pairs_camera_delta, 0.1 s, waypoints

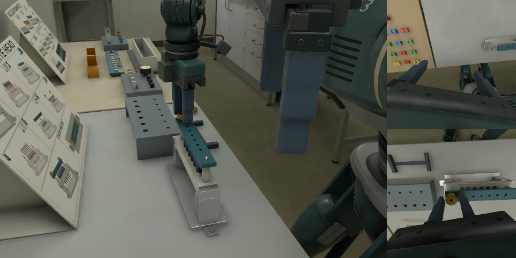R -22 -35 751, 0 89 45, 44 41 -80, 34. L 72 -22 300, 0 89 46, 7 -45 89, 110. Base. Camera 458, 0 -89 -46

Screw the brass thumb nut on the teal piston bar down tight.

R: position x=+0 y=+1 z=-1 rotation rx=+0.1 ry=-35.8 rz=-18.3 grip=+1 | L: position x=+0 y=+0 z=+0 | base forward=+0 left=+0 turn_left=+0.0
